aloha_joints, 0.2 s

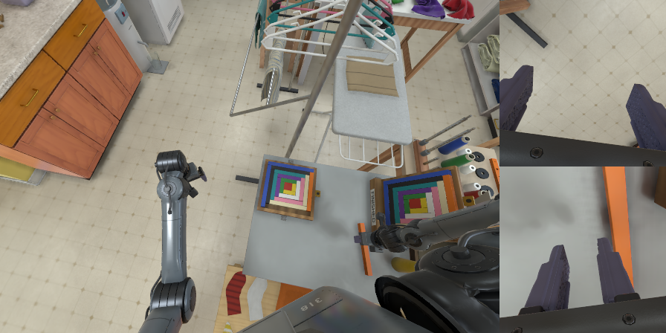R joints 14 81 -109 104 5 -22 -61, 20 -470 964, 0 0 -100, -47 -88 0, 30. L joints 16 -5 -18 87 3 -104 16, 502 99 1129, 0 0 -100, 0 100 0, 94. Torso joints 756. Base. Camera 211 -23 1863, 33 -15 -93, -41 -91 0
[0.277, -0.080, -0.310, 1.521, 0.046, -1.810, 0.276, 1.00, 0.245, 1.418, -1.907, 1.811, 0.090, -0.388, -1.065, 0.32, 0.756, 0.000, 0.000, 0.000]

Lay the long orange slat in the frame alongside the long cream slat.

[0.277, -0.080, -0.311, 1.521, 0.046, -1.809, 0.277, 1.00, 0.158, 1.410, -1.957, 1.770, 0.234, -0.354, -1.119, 0.32, 0.756, 0.000, 0.000, 0.000]
